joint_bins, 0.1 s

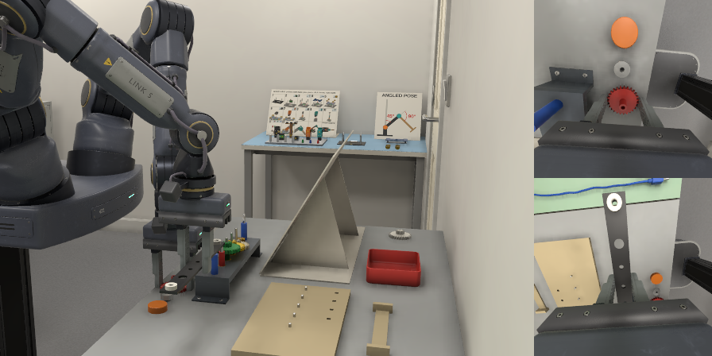R joints 34 42 32 106 -58 51 -56, 448 -272 901, 0 0 -100, -100 0 0, 27. L joints -45 73 -4 97 -25 25 -23, 342 -104 794, 0 0 -100, -100 0 0, 56. Torso joints 581. Base. Camera 782 -1205 1257, -22 95 -21, 97 22 1

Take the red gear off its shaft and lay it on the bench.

128 128 128 128 128 128 128 0 128 128 128 128 128 128 128 165 128 128 128 128
